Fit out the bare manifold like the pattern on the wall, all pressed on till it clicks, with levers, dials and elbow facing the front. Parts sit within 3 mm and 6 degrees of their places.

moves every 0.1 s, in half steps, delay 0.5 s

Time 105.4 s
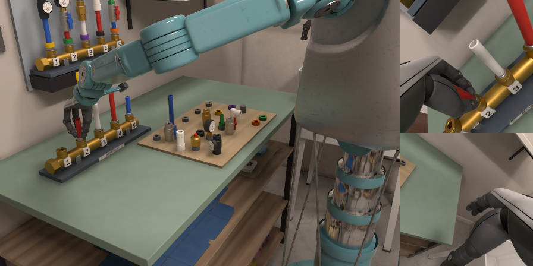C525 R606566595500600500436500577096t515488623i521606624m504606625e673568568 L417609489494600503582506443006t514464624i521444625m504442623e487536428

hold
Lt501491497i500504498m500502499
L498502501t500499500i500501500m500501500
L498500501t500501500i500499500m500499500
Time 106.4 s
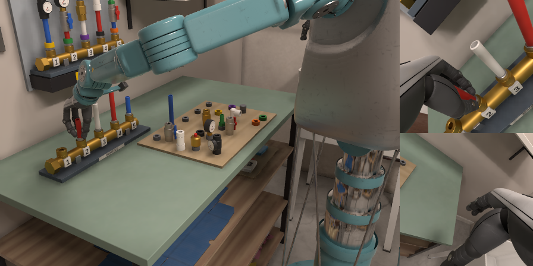C525 R606566595500600500436500577096t515488623i521606624m504606625e672568569 L417609489495600503582506443010t515467625i522443625m504442624e487536427

L561414549t501501500
L584446566498500496500
L597476578
L604496584498500496500e492508530
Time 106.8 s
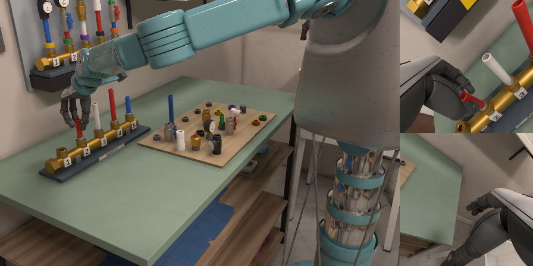C525 R606566595500600500436500577096t515488623i521606624m504606625e672568569 L417597490495600502582506443021t514472624i522436625m504436624e487530423

L604504584498500496500
L604506584498500496500
L604510584498500496500
L603512582498500496500
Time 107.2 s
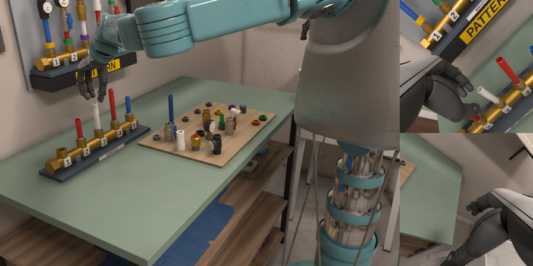C525 R606566595500600500436500577096t515488623i521606624m504606625e673568569 L433584503496600502582504443024t515473624i522434625m504434625e486528422

L600514581498500496500
L589522571
L571528557499500498500e508526560
L545530534
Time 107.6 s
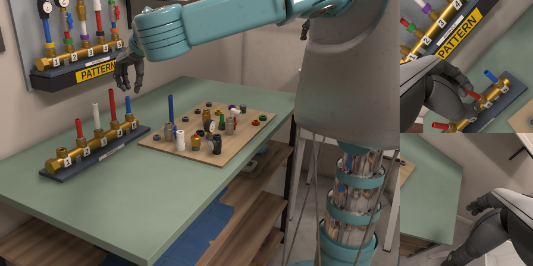C525 R606566595500600500436500577096t515488623i521606624m504606625e673568569 L455585520498600501582502443024t515473624i522434625m504434625e485532433

L521526517
L507516506
hold
hold
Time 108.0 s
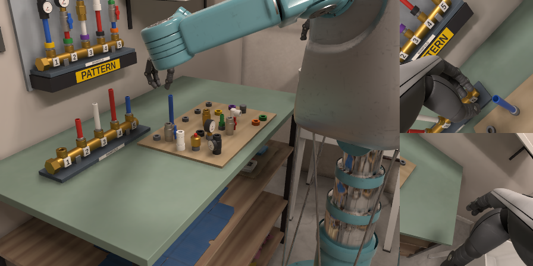C525 R606566595500600500436500577096t515488623i521606624m504606625e673568569 L474590535500600500583500444024t515473624i522434625m504434625e486539448

hold
L500520500
L498542501
L498566501502502499500
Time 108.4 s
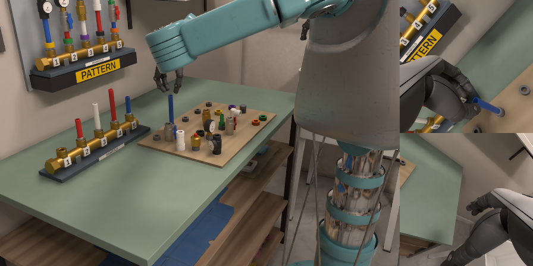C525 R606566595500600500436500577096t515488623i521606624m504606625e673568569 L477593538500600500583500444024t515473624i522434625m504434625e487541451

L500582500
L502582499
L500570500e512524507
L500548500
L500530500t500498500i500501500m501503500
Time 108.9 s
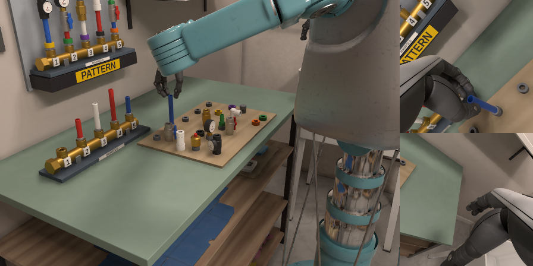C525 R606566595500600500436500577096t515488623i521606624m504606625e673568568 L477601538500600500582500443024t515473624i522434625m504434625e488545451

L500514500t500495500i500503500m501505500
Lm500505500
Lt500496500i500503500m500505500
Lt500497500i500503500m500505500
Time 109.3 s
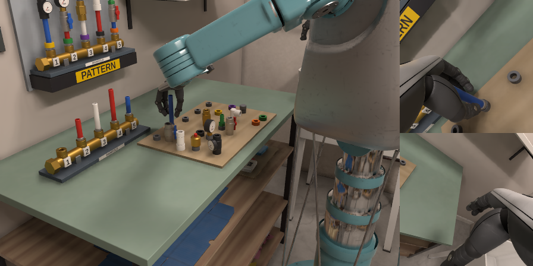C525 R606566595500600500436500577096t515488623i521606624m504606625e672569569 L477616538501600500582500443024t515473624i522434625m504434625e491550452

Lt500497500i500503500m500505500
Lt500496500i500503500m500505500
Lt499501500i500504500m500500499
hold
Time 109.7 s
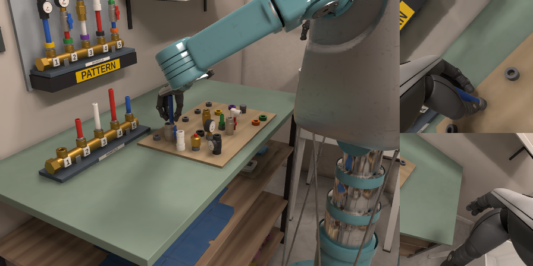C525 R606566595500600500436500577096t515488623i521606624m504606625e672568569 L477617538500600500582500443015t515468624i522437625m504440625e492551452

Li500504500
Li500504500
Li500504500
Lt500498500i499500500m500499500
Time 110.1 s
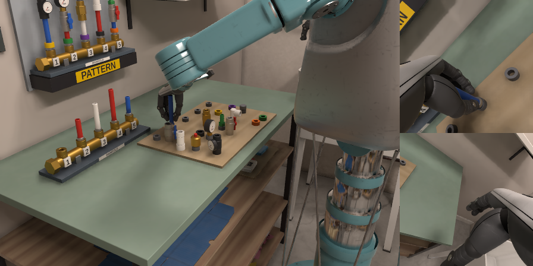C525 R606566595500600500436500577096t515488623i521606624m504606625e672568569 L477617538500600500582500443010t516467625i522441625m504443626e491551452

Lt501493499i499502499m500501500
Lt501491498i499503499
Lt501493498i500504498
L500498500t501493498i500506498m500503499
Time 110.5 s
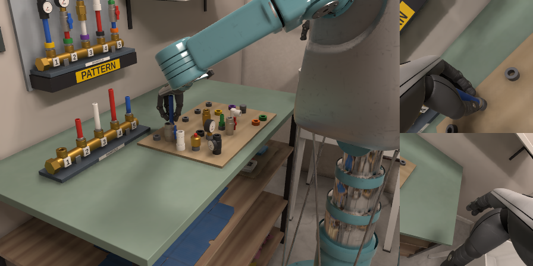C525 R606566595500600500436500577096t515488623i521606624m504606625e672568569 L477617538500600500582500443010t515469624i522445625m504442625e491551452

L500484500t501492497i500506497
L498464496t501491497m500504498
L484438485500496500500t501490497i499507498m500504498
L465418468500494500500i499506498
